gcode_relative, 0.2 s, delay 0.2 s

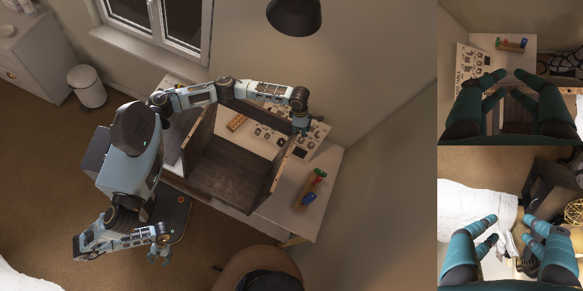R 179 -334 938, 0 -49 -87, 100 0 0, 40, tips 19 -28 131, 19 28 131, -19 28 131, -19 -28 131. L 684 303 1353, 40 -10 -91, -23 -97 0, 11, tips 19 14 131, 19 -13 131, -19 -14 131, -19 9 128. Base. Camera 351 -346 2448, -1 41 -91, 97 21 8

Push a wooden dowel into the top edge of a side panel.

T1 G91 G1 X-0.4 Y-0.1 Z0.1 A0.0 B0.0 C0.0 S39.8
T2 G91 G1 X0.1 Y0.4 Z-4.8 A0.0 B0.0 C0.0 S11.6
T2 M100 (ring) 0.0 2.4 0.8
